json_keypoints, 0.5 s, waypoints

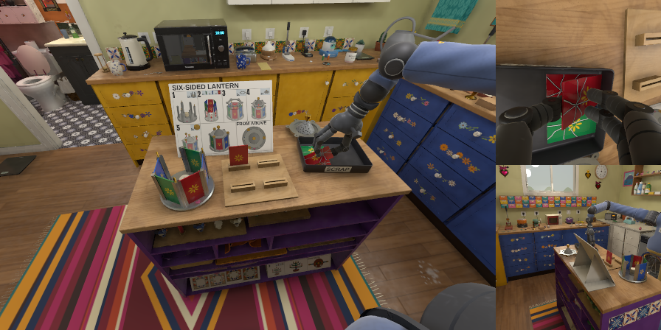R 667 -427 67, 7 33 -94, 19 92 34, 23, tips 0 -24 176, 15 22 178, -15 21 178. Camera 136 -23 554, 72 -13 -68, -18 -98 -1
{"arm": {"points": [658.7, -467.2, 179.5, 662.7, -447.0, 59.3, 671.1, -407.1, 74.1], "thumb": [0.0, -24.2, 176.0], "index": [15.2, 22.2, 177.8], "middle": [-15.2, 21.2, 177.7]}}

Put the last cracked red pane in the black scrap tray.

{"arm": {"points": [657.4, -478.3, 153.8, 660.2, -461.2, 32.4, 669.4, -414.2, 49.9], "thumb": [0.0, -28.0, 176.4], "index": [15.2, 26.3, 177.8], "middle": [-15.2, 26.3, 177.7]}}
